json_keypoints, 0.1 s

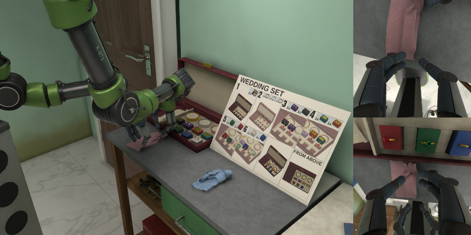R 522 -147 852, -11 12 -99, -22 -97 -9, 26, tips 0 -22 145, 12 21 146, -12 21 146. L 408 -121 854, 17 6 -98, -22 -97 -9, 26, tips 0 22 146, 12 -21 147, -12 -21 147. Camera -424 -798 1514, 75 46 -47, 51 -86 -4
{"right": {"points": [535.2, -161.3, 970.0, 527.2, -124.7, 853.7, 517.2, -169.8, 849.4], "thumb": [0.0, -22.5, 145.1], "index": [11.5, 21.1, 146.3], "middle": [-11.5, 20.9, 146.4]}, "left": {"points": [386.8, -127.9, 971.7, 402.6, -143.7, 851.6, 412.7, -98.9, 855.9], "thumb": [0.0, 22.2, 145.7], "index": [11.5, -20.9, 146.5], "middle": [-11.5, -21.0, 146.7]}}

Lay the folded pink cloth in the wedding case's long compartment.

{"right": {"points": [534.4, -159.6, 967.5, 527.1, -126.6, 850.4, 517.8, -168.0, 847.0], "thumb": [0.0, -20.0, 144.6], "index": [11.5, 19.1, 146.3], "middle": [-11.5, 18.9, 145.9]}, "left": {"points": [387.6, -126.2, 968.5, 403.6, -143.7, 848.6, 414.0, -98.4, 852.5], "thumb": [0.0, 22.2, 145.8], "index": [11.5, -21.9, 146.7], "middle": [-11.5, -20.6, 146.3]}}
